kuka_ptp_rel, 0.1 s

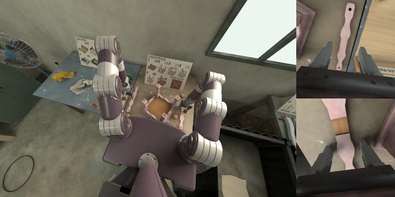R joints 5 79 2 97 -1 3 -4, 429 -221 775, 0 0 -100, 0 100 0, 64. L joints 18 47 12 121 -90 0 72, 352 286 907, 0 1 -100, 1 100 1, 60. Torso joints 820. Base. Camera 4 17 1675, 44 12 -89, 26 -97 0

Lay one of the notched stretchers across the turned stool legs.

R: PTP_REL {A1 -0.05, A2 0.10, A3 -0.10, A4 -0.22, A5 -0.03, A6 0.36, A7 0.09}
R: GRIP(24.3)
